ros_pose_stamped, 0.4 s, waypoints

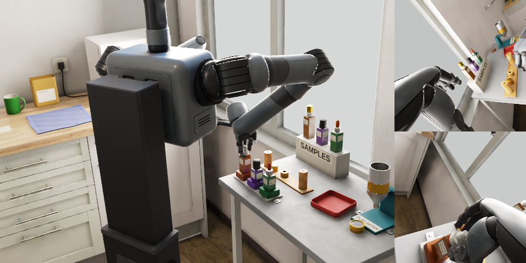R 483 -12 127, 3 1 -100, 98 20 3, 37, tips 17 20 123, 26 73 125, 6 73 124, -13 40 66. L 683 170 286, 8 -26 -96, -27 92 -27, 96, tips 17 13 122, 29 -106 123, 6 -107 125, -18 -107 121. Camera -948 -857 898, 74 55 -38, 58 -82 -6
right_pose: {position: {x: 0.4831, y: -0.0125, z: 0.1274}, orientation: {x: 0.632, y: 0.775, z: 0.013, w: 0.011}}
right_gripper: {position: 0.0366}
right_thumb: {thumb_x: 0.0171, thumb_y: 0.0203, thumb_z: 0.1234}
right_index: {index_x: 0.0259, index_y: 0.0733, index_z: 0.1246}
right_middle: {middle_x: 0.0056, middle_y: 0.0733, middle_z: 0.1244}
right_ring: {ring_x: -0.0131, ring_y: 0.0403, ring_z: 0.0664}
left_pose: {position: {x: 0.6828, y: 0.1701, z: 0.2856}, orientation: {x: -0.141, y: 0.981, z: -0.135, w: 0.021}}
left_gripper: {position: 0.0960}
left_thumb: {thumb_x: 0.0169, thumb_y: 0.0127, thumb_z: 0.1219}
left_index: {index_x: 0.0291, index_y: -0.1060, index_z: 0.1235}
left_middle: {middle_x: 0.0056, middle_y: -0.1069, middle_z: 0.1246}
left_ring: {ring_x: -0.0180, ring_y: -0.1070, ring_z: 0.1210}

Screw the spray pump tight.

right_pose: {position: {x: 0.4831, y: -0.0125, z: 0.1269}, orientation: {x: 0.243, y: 0.970, z: 0.021, w: 0.000}}
right_gripper: {position: 0.0369}
right_thumb: {thumb_x: 0.0172, thumb_y: 0.0204, thumb_z: 0.1235}
right_index: {index_x: 0.0265, index_y: 0.0742, index_z: 0.1246}
right_middle: {middle_x: 0.0056, middle_y: 0.0734, middle_z: 0.1244}
right_ring: {ring_x: -0.0132, ring_y: 0.0406, ring_z: 0.0663}
left_pose: {position: {x: 0.6830, y: 0.1706, z: 0.2854}, orientation: {x: -0.141, y: 0.981, z: -0.135, w: 0.021}}
